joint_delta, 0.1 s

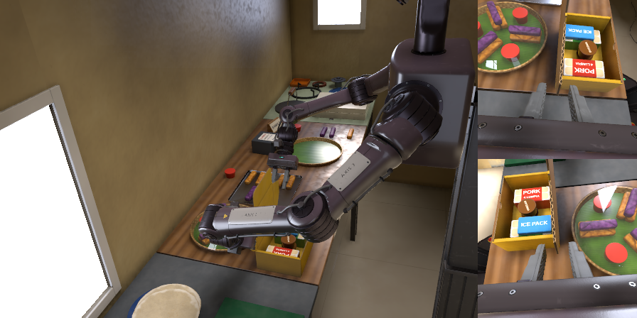R joints 46 37 -58 56 -68 16 4, 526 -157 969, -1 71 -71, 100 1 0, 32. L joints 44 39 -55 57 -69 16 2, 523 184 969, 0 -71 -71, -100 -1 0, 32. Torso joints 944. Base. Camera 60 1154 1853, 38 -79 -48, -92 -38 -9

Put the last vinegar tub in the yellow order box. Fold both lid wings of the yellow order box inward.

R494485495490514495498500 L495483495489514494498500 B500500500
